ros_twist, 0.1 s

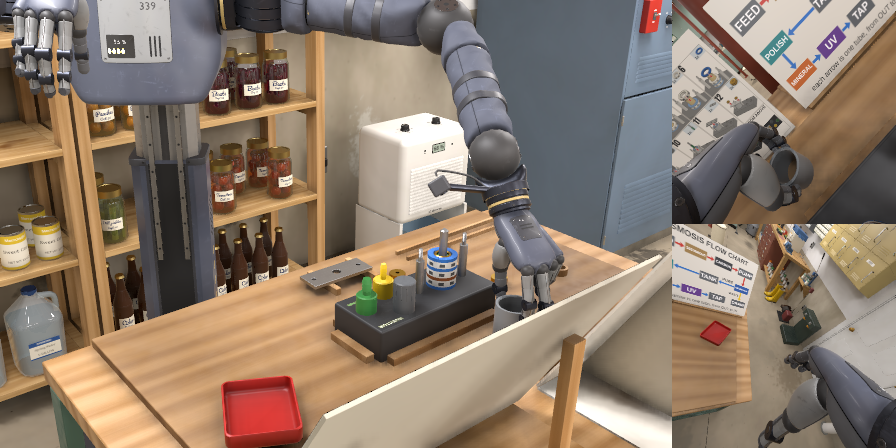R 508 -4 1224, 0 0 -100, 100 0 0, 96, tips 15 -12 123, 21 106 124, 4 106 125, -13 107 122, -28 104 102. L 569 587 901, -1 0 -100, -93 -36 1, 48, tips 15 -14 124, 24 -77 125, 7 -77 125, -10 -43 56, -22 -41 51. Base. Camera 1510 294 1445, -92 4 -40, 4 100 0

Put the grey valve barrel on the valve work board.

right_twist: {linear: {x: 0.000, y: 0.000, z: 0.000}, angular: {x: 0.00, y: 0.00, z: 0.00}}
right_gripper: {position: 0.096}
right_thumb: {thumb_x: 0.000, thumb_y: 0.000, thumb_z: 0.000}
right_index: {index_x: 0.000, index_y: 0.000, index_z: 0.000}
right_middle: {middle_x: 0.000, middle_y: 0.000, middle_z: 0.000}
right_ring: {ring_x: 0.000, ring_y: 0.000, ring_z: 0.000}
right_little: {little_x: 0.000, little_y: 0.000, little_z: 0.000}
left_twist: {linear: {x: 0.000, y: 0.000, z: -0.006}, angular: {x: 0.00, y: 0.00, z: 0.00}}
left_gripper: {position: 0.033}
left_thumb: {thumb_x: 0.000, thumb_y: 0.000, thumb_z: 0.000}
left_index: {index_x: 0.000, index_y: 0.000, index_z: 0.000}
left_middle: {middle_x: 0.000, middle_y: 0.000, middle_z: 0.000}
left_ring: {ring_x: 0.000, ring_y: 0.000, ring_z: 0.000}
left_little: {little_x: 0.000, little_y: 0.000, little_z: 0.000}
cmd_vel: {linear: {x: 0.000, y: 0.000}, angular: {z: 0.00}}
